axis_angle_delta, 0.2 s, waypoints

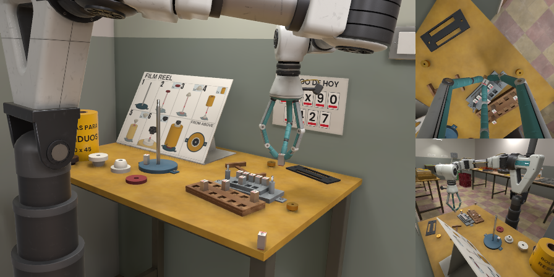R 529 -229 901, 1 0 -100, -96 -29 -1, 14, tips 0 -11 199, 13 7 199, -13 7 199. Base. Camera -329 -737 1162, 73 65 -23, 67 -74 3

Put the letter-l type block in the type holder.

position: -3.8 3.7 0.0; rotation: 0.00 0.00 1.00 34.0; gripper: 0.0; thumb: 0.0 0.1 0.0; index: -0.3 -0.1 -0.1; middle: 0.2 0.0 0.0
base: 0.0 0.0 0.0
